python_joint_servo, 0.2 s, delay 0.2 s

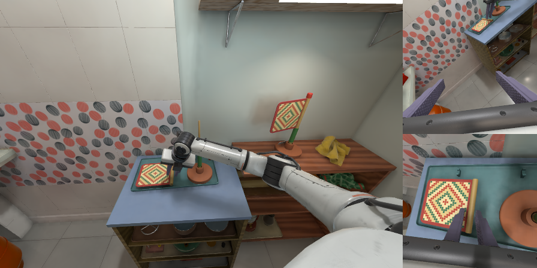R joints 53 33 -57 82 47 -72 -110, 629 -192 703, 43 10 -90, -43 -85 -30, 27. L joints -42 54 68 103 115 -83 101, 357 485 901, 62 -54 -57, -78 -54 -33, 128. Torso joints 241. Head -32 33. Camera 145 -48 1230, 71 -45 -54, -54 -84 0
right.servo_j([0.933, 0.569, -0.989, 1.439, 0.815, -1.263, -1.919])
right.gripper.move(0.027)
left.servo_j([-0.730, 0.950, 1.179, 1.798, 2.005, -1.451, 1.756])
left.gripper.move(0.128)
torso.move(0.241)
head.move(-0.566, 0.571)

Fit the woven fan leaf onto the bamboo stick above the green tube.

right.servo_j([0.919, 0.561, -0.995, 1.406, 0.806, -1.226, -1.933])
